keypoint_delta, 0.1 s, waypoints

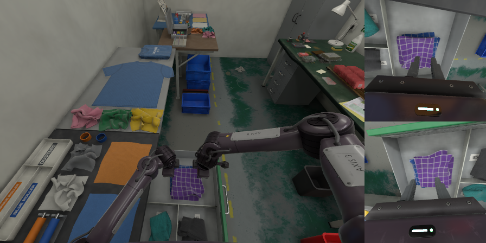R 87 728 320, -4 98 21, -5 21 -98, 44. L -54 728 325, 6 98 21, 3 -21 98, 26. Base. Head 0 49. Camera 1590, 0 75 66, 100 0 0

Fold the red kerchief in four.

R499501501502501497502499497 L500501501500502497500500497 B500500500 E498500
